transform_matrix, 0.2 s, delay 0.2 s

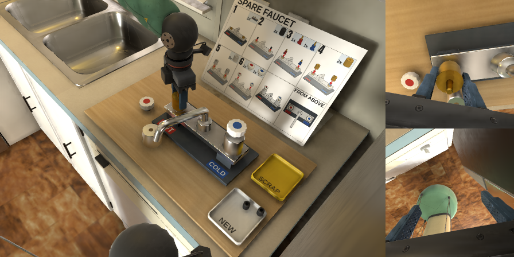R 467 -276 981, 0 0 -100, 0 -100 0, 110. L 747 118 1017, 0 1 -100, -15 -99 -1, 42. Base. Camera 451 -398 1575, 37 54 -75, 85 -53 3
right matrix: 1.000 0.000 -0.002 0.467 0.000 -1.000 0.000 -0.276 -0.002 0.000 -1.000 0.981; gripper: 0.110
left matrix: 0.989 -0.147 0.002 0.747 -0.147 -0.989 0.005 0.118 0.001 -0.006 -1.000 1.017; gripper: 0.042
base: 0.000 0.000 0.000

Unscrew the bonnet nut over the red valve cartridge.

right matrix: 1.000 0.000 -0.003 0.467 0.000 -1.000 -0.001 -0.275 -0.003 0.001 -1.000 0.981
left matrix: 0.730 0.683 0.006 0.747 0.683 -0.730 0.002 0.118 0.006 0.003 -1.000 1.016; gripper: 0.031
